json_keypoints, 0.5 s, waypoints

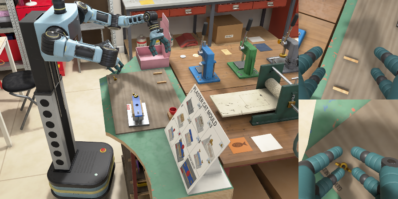R 296 158 926, 16 37 -92, 93 -38 1, 11, tips 19 -16 131, 19 11 130, -19 13 130, -19 -13 130. L 583 146 1068, 32 -48 -82, -83 -56 0, 75, tips 19 46 131, 19 -45 131, -19 -45 131, -19 45 131. Base. Camera 673 -1583 1903, -8 82 -57, 100 8 -2
{"right": {"points": [276.5, 113.8, 1036.3, 281.8, 163.7, 926.2, 310.4, 152.0, 926.6], "thumb": [18.7, -15.6, 130.9], "index": [18.6, 11.5, 129.7], "middle": [-18.6, 13.0, 129.9], "ring": [-18.6, -13.4, 129.5]}, "left": {"points": [544.8, 203.0, 1166.4, 544.2, 119.1, 1068.4, 622.7, 172.3, 1068.2], "thumb": [18.6, 45.6, 131.3], "index": [18.6, -45.4, 131.3], "middle": [-18.6, -45.2, 131.3], "ring": [-18.6, 45.2, 131.2]}, "base": [0.0, 0.0, 0.000]}

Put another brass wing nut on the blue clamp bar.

{"right": {"points": [289.2, 137.6, 1041.9, 263.7, 141.1, 922.5, 305.1, 158.7, 922.7], "thumb": [18.7, -21.4, 131.5], "index": [18.6, 21.0, 130.8], "middle": [-18.6, 21.1, 131.3], "ring": [-18.6, -21.0, 130.8]}, "left": {"points": [544.6, 203.2, 1166.5, 543.9, 119.4, 1068.4, 622.5, 172.6, 1068.3], "thumb": [18.6, 45.8, 131.2], "index": [18.6, -45.2, 131.1], "middle": [-18.6, -45.6, 131.3], "ring": [-18.6, 45.4, 131.1]}, "base": [0.0, 0.2, 0.000]}
